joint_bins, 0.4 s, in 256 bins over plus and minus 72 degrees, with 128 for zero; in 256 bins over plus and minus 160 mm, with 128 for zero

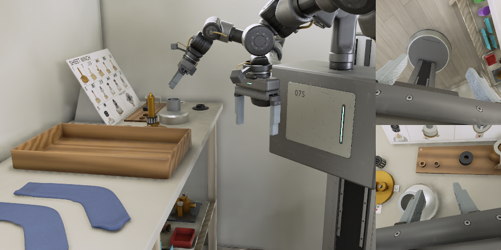R joints 74 143 -63 97 -67 20 -91, 83 -786 136, 52 -30 -80, -52 -86 -1, 54. L joints 143 -3 -95 113 -56 45 -143, 314 -43 169, 0 0 -100, 0 -100 0, 110. Torso joints 564. Base. Camera 1045 721 468, -55 -79 -27, -82 57 -2

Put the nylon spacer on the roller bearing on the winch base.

129 126 117 105 133 118 130 125 128 128 128 128 128 128 128 255 128 128 128 128
